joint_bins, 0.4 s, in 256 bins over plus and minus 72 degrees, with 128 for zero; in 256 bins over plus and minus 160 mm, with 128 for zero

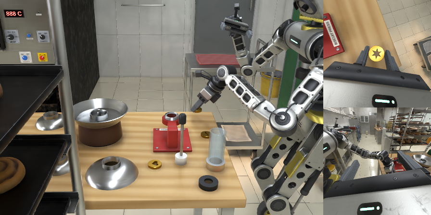R joints 27 28 7 132 -71 78 -35, 329 -101 349, 9 99 -7, 96 -7 26, 110. L joints 39 25 -46 108 -146 82 23, 504 66 62, 49 -29 -82, -50 -87 0, 44. Torso joints 419. Camera 624 1298 607, 2 -91 -41, -100 -3 0

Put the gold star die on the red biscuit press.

128 128 128 128 128 128 128 255 137 135 139 124 133 138 134 74 128
